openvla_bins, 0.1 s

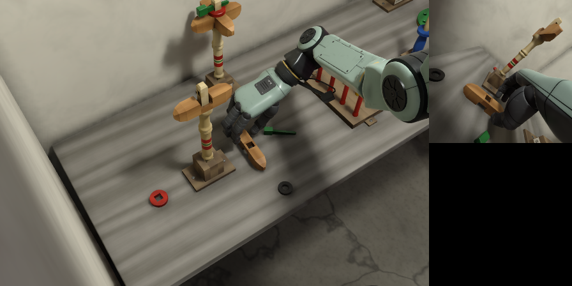R 74 -27 1112, -25 60 76, -85 24 -47, 39, tips 19 27 149, 31 85 150, 9 85 150, -13 48 79. Camera 925, -4 -59 -81

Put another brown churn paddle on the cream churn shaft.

127 130 131 128 128 128 86 128 128 128 128 128 128 128 128 128 128 128 128
